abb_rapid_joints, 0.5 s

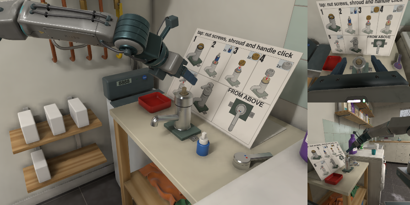R joints -54 59 -97 115 105 56 113, 649 -81 978, 76 -13 -64, -18 -98 -1, 76. Torso joints 396. Base. Camera 97 -405 1235, 70 54 -47, 61 -79 -1
MoveAbsJ [-53.5,59.3,-96.9,114.7,105.2,56.4,112.6], vmax, fine, tool0;
g_MoveTo 75.6;
Set_torso [396.1];
Set_base [0.0,0.0,0.0];

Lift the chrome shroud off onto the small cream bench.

MoveAbsJ [-48.9,65.2,-87.6,115.6,118.7,56.1,103.1], vmax, fine, tool0;
